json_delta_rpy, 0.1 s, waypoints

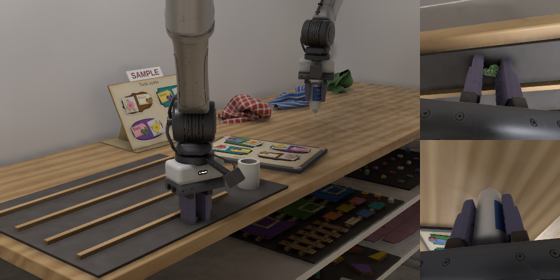R 93 -333 109, 0 0 -100, -92 -39 0, 31. L -21 372 18, 0 0 -100, 37 93 0, 19. Base. Camera -656 1204 441, 57 -78 -26, -81 -59 0

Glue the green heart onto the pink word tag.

{"right": {"position": {"x": -0.3, "y": 0.2, "z": 0.2}, "rotation": {"roll": 0.1, "pitch": 0.0, "yaw": 0.0}, "grip": 0.30}, "left": {"position": {"x": 0.0, "y": 0.0, "z": 2.0}, "rotation": {"roll": -0.2, "pitch": -0.1, "yaw": -0.6}, "grip": 0.18}, "base": {"forward": 0.1, "left": -0.3, "turn_left": 0.0}}
